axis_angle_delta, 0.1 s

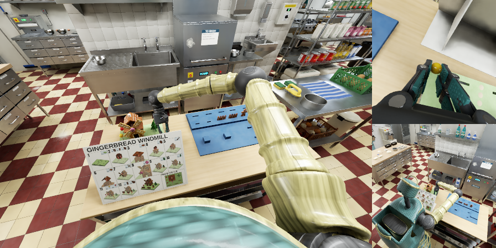R 672 46 935, -48 -11 -87, -23 97 0, 21. Base. Head -8 45. Camera 131 -11 1565, 70 -10 -71, -14 -99 0

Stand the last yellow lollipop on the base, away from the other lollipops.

position: 0.1 2.4 -0.6; rotation: 0.26 0.00 -0.97 2.2; gripper: 1.1
base: 0.0 0.0 0.0
head: -0.1 0.0
